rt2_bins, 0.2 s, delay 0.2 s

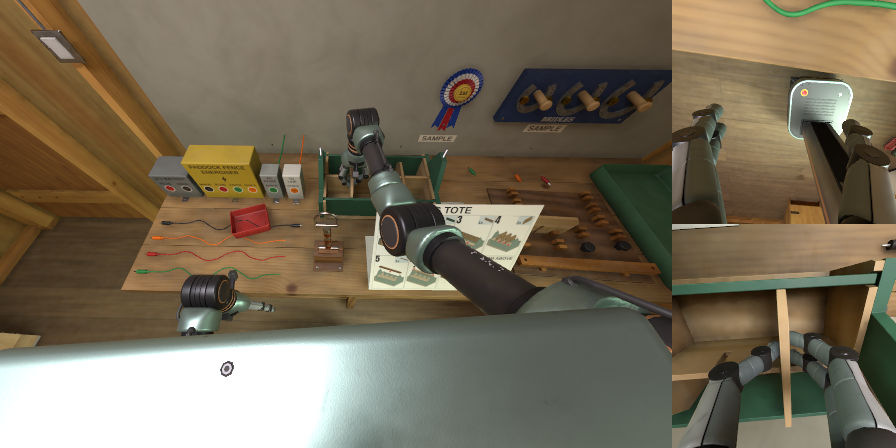R 640 -92 127, 3 5 -100, 9 99 5, 3, tips 0 -10 145, 12 10 146, -12 10 146. L 251 255 28, 0 0 -100, 0 -100 0, 126, tips 0 75 145, 12 -74 147, -12 -74 147. Base. Camera 120 -4 742, 50 -3 -87, -6 -100 0

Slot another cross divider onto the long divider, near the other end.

0 128 129 123 128 128 128 255 128 128 128 128 128 128 128 128 128 128 128 128 128 128 128 0 128 128 128 128 128 128 128 128 128 128 128 128
